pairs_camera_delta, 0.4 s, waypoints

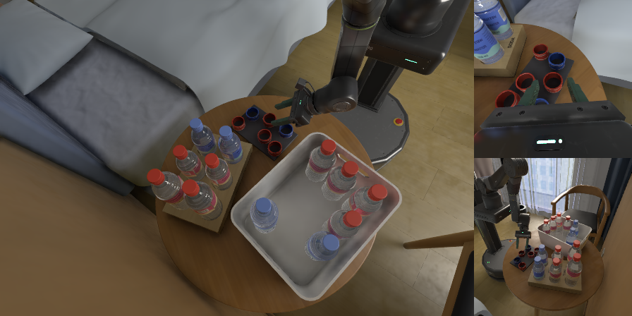R 137 -148 835, -68 11 72, 25 -90 37, 57. Camera 1450, -12 -41 -90

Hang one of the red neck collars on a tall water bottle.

position x=-17 y=+9 z=+32
